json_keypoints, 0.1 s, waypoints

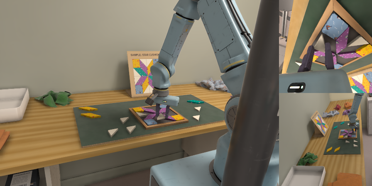R 459 38 54, 0 1 -100, 69 73 1, 30. Base. Camera -214 424 405, 87 -37 -32, -38 -92 4
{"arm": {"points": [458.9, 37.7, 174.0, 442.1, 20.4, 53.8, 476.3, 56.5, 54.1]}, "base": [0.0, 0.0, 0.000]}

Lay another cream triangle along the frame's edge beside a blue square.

{"arm": {"points": [457.3, 31.6, 165.6, 440.7, 14.7, 45.5, 474.3, 49.6, 45.7]}, "base": [0.0, -0.2, 0.000]}
